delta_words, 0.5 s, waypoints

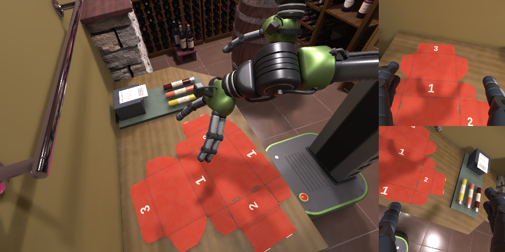R 121 340 466, -67 74 -8, -58 -45 68, 126, tips 0 -75 146, 12 74 147, -12 74 147. L -40 387 276, -63 69 -35, -43 6 90, 126, tips 0 75 145, 12 -74 147, -12 -74 147. Base. Camera 1410, -10 78 61, 99 12 0

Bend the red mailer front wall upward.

R left 1 away 1 tipaway 0i500500500m500500500 L left 1 away 1 tipaway 0 B481544502
